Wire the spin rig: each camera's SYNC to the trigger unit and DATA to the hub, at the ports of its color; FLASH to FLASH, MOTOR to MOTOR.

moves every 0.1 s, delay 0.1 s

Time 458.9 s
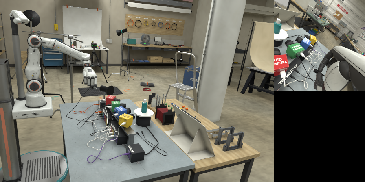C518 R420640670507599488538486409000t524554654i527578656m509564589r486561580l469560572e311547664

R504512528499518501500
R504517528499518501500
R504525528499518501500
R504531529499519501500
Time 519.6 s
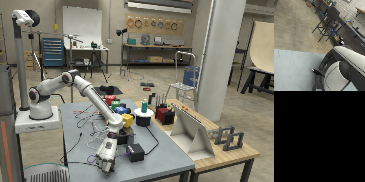C518 R478708500500600500475500403009t524544655i525589657m509561605r486557594l470555585e402590573

Ri501495500
Rt500504500i501495500
Rt500503500i500495500
Rt500503500i500495501
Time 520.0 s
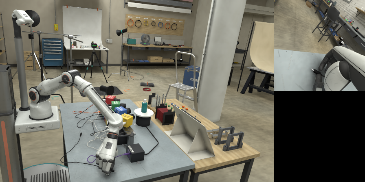C518 R478708500500600500475500403003t524549655i526584656m509561605r486557594l470555585e402590573

Rt500503500
Rt500504499i500495500
Rt500504500i500495500
Rt500500499i500499499
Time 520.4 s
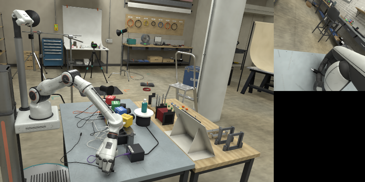C518 R478708500501600500475500403000t524552655i526580657m509561605r486557594l470555585e402590573

Rt501502498i501498498m500501498r500501498l500501498
Rt501503498i501497498m500499495r500500496l501500496
Rm500500495r500500496l501501496
Rm500500495r500500496l501501496
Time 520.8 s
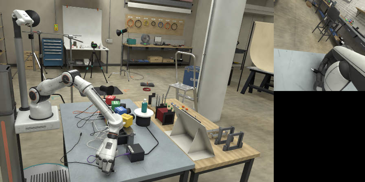C518 R478708500500600500475500403000t525552654i526579656m509561601r486557591l470556581e402591573

Rm500500495r500500496l501501496
Rm500500496r500501496
Rm500500496r500501496l500501497
Rm500501496r500501496l500501497
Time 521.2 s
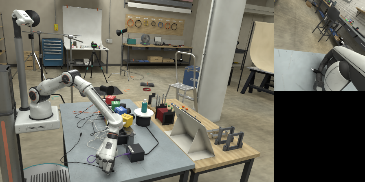C518 R478708500500600500475500403000t525552654i526579656m509561596r486557586l470557577e402590573

R499495501t501509496i501492496m500501498r500502498l500501498
R499488500t502517491i503484491r500502499
R499481500t504525486i505477486m500501499r499502498l500501499
R499480500m500501497r499501497l500501498
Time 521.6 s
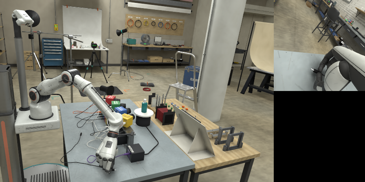C518 R478704500500600500475500403000t525554653i528578656m509563593r486559583l469558575e401588574

R499485500i503477485r499501497
R499493501m500501497l500501498
R499498501r500501498
hold
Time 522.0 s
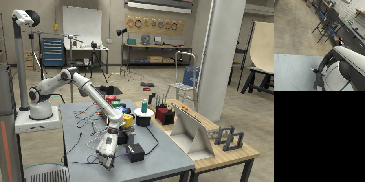C518 R478701500500600500475500403000t525554653i527578656m509564589r485560580l469560572e400587574

hold
hold
hold
R498498501
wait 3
B496500500
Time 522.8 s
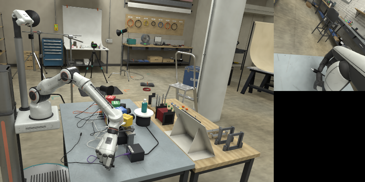C518 R478700500500600500475500403000t525554653i527578656m509564589r486560580l469560572e400586574

B485499500
B472499500
B468499500
B477499500
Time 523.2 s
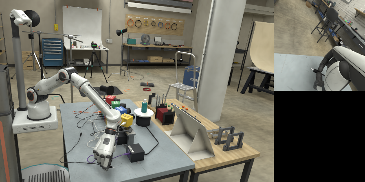C518 R470700497500600500475500403000t525554653i527578656m509564589r486560580l469560572e391586570

hold
R502501502
hold
hold
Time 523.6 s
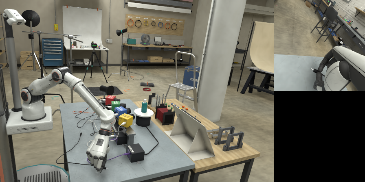C518 R467701495500600500475500403000t525554653i527578656m509564589r486560580l469560572e389586569

hold
hold
hold
R499493509499496500500
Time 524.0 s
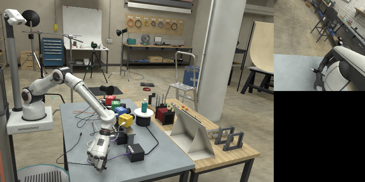C518 R467700495500600500475500403000t525554653i527578656m509564589r486560580l469560572e389586569

R500487518499492500500
R500480527498487500500
R500477533497484500500
R500476536497483500500
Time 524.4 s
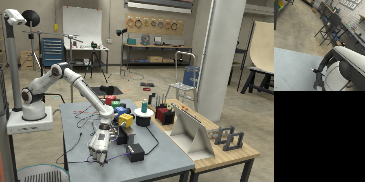C518 R468693505500600497493497400000t525554653i527578656m509564589r486560580l469560572e384576576

R500478537498482500500
R500481537498482500500
R500482537498483500500
R500484536498483499500
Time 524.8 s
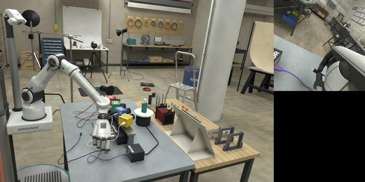C518 R469685521502600492520492402000t525554653i527578656m509564589r486560580l469560572e375565585

R500485536498482499500
R499486536499482499500
R499485536499482499500
R499485536498482498500
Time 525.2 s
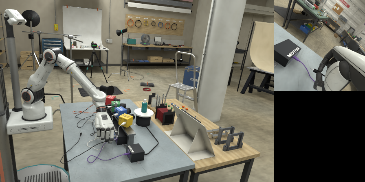C518 R470679537505599489546488412000t525554653i527578656m509564589r486560580l469560572e366558591

R500485535499483498500
R500484536499483498500
R500483535499482498500
R500483536499482498500
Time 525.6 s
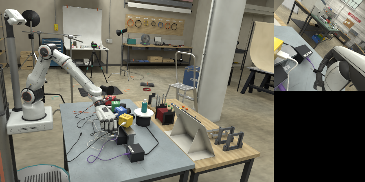C518 R471672553511599488567483428000t525554653i527578656m509564589r486560580l469560572e357553596

R500484535499483498500
R504489535500486498500
R509496532501491499500
R512502526501496500500
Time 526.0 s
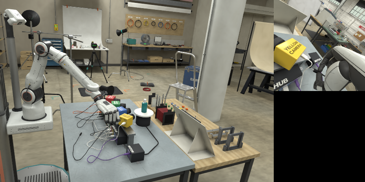C518 R474667568516598489580480443000t525554653i527578656m509564589r486560580l469560572e351551599

R511505520
R506504510
Rt504523488i505476484r500501499
hold
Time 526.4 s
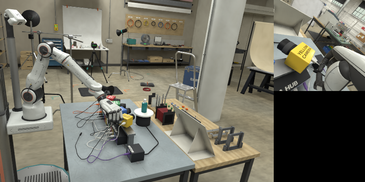C518 R478669573516598489581481444000t525554653i527578656m509564589r486561580l469560572e355552600

hold
R499499500
hold
R500499501500500499500
R501500503501502499500
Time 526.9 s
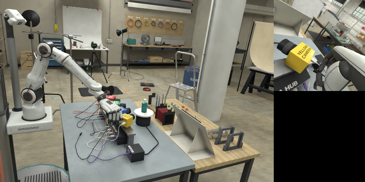C518 R478669573516598490581481444000t525554654i526578656m509564589r486561579l469560572e354552600

R502500504502504499500
R503500505503504498500
R503500506502503498500
R504500507
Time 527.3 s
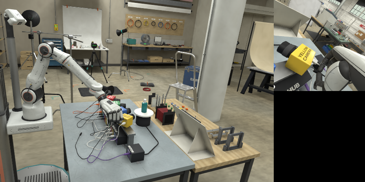C518 R479669575518598492577481440000t525554654i526578656m509564589r486561579l469560572e356552601

R505499509500501500500
R504499509
R503498508
R504498510
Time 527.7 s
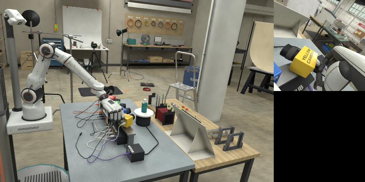C518 R481670578518598492576481438000t525554654i526578656m509564589r486561579l469560572e358553602

R505499511500499500500
R505498513
R504499512
R503498510t505523486i505476484
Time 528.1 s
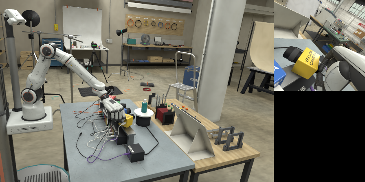C518 R482669580518598492576481438000t523555654i526579657m509564589r486561579l469560572e359553602

hold
hold
hold
R500498503499498500500
R498498498
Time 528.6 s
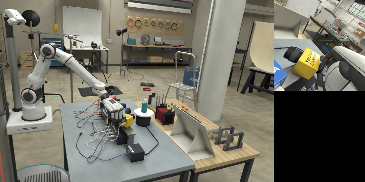C518 R483669580518598493576481438000t522555654i527578657m509564589r486561579l469560572e358553602

R497499498
hold
R498499500
hold
Rt503518490i503482489
Rt501506497i501493497
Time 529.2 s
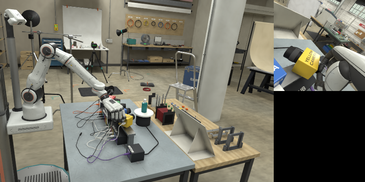C518 R483669580518598492577481439000t523554654i527578657m509564589r486561579l469560572e358553602

Rt500499500i500501500
Rt500499500
Rt500498500i500502500
Rt500498500i500502500
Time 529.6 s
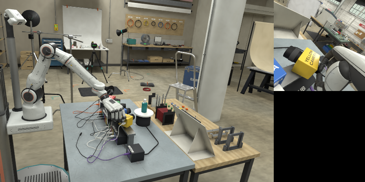C518 R482669580518598492577481439000t523552654i527580657m509564589r486561579l469560572e358553602

Rt500494500i499506500m500499502r500499502l500499502
R499499500t500492500i498510499m500499508l500500504
Rt501494500i498507499m500497511r500497508l500498505
Ri499503500m500498510r500498505l502497508
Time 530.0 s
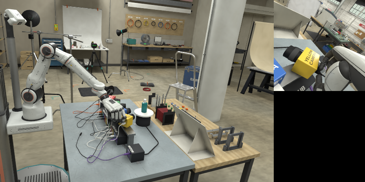C518 R482669580518598492577481439009t523545654i525589656m509562597r486560583l468559576e358553602

Rm500500508r500496506l501498505
Rm500500503r500499507l501500504
Rm500501503l500500502
Rr500501505l500500502
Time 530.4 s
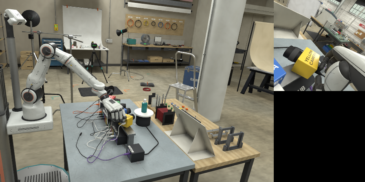C518 R482669580518598492577481439010t524544654i525589657m509561603r486557592l469557582e358553602

R499498500
R497492499l501499502
R494484496
R491477489
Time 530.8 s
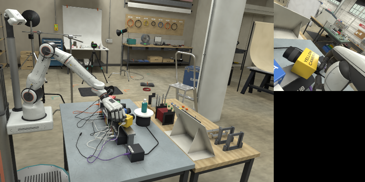C518 R481666579518598492577481439010t524544654i525589657m509562605r486557594l470556584e355552602

R489475483m500500501
R490479482
R492485486
R496492492
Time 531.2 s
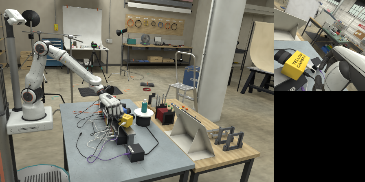C518 R477657572518598492577481439010t524544654i525589657m509562605r486557594l470556584e347549601

hold
hold
hold
B500501500
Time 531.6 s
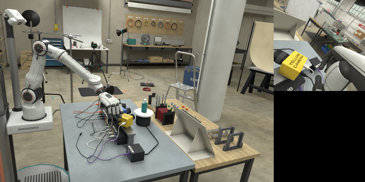C518 R477657572518598492577481439010t524544654i525589657m509562605r486557594l470556584e347549601

B498507500
B494520500
B489534501
B486545501
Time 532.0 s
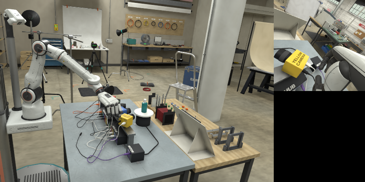C518 R472657578518598493577481439010t524544654i525589657m509562605r486557594l470556584e342549607

B483552501
B483555501
B483554501
B484550501
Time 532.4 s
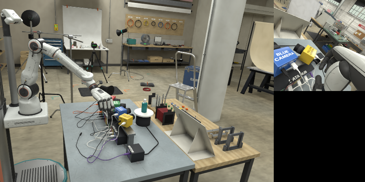C518 R456657598518598492577481440010t524544654i525589657m509562605r486557594l470556584e326549626

B487540501
B491528501
B496514500
hold
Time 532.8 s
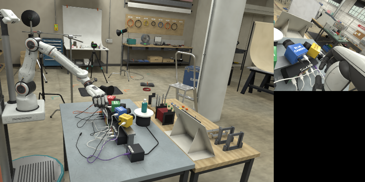C518 R446656609519598492577480440010t524544654i525589657m509562605r486557594l470556584e317549637

hold
hold
hold
R498499500
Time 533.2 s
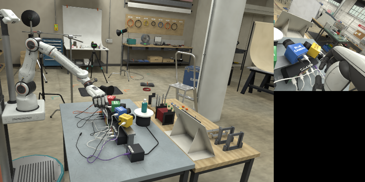C518 R447657608518598492577481440010t524544654i525589657m509562605r486557594l470556584e317549636

R492499495500497501500
R486500490501493502500
R482500487501491502500
R480500487501491503500
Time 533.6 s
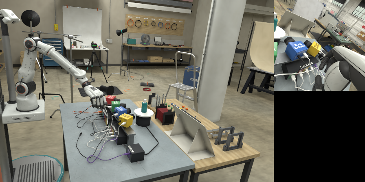C518 R442657605516598494583483446010t524544654i525589657m509562605r486557594l470556584e313548635

R480499488501491503500
R481499488501492503500
R484499489501493503500
R486500490501493503500
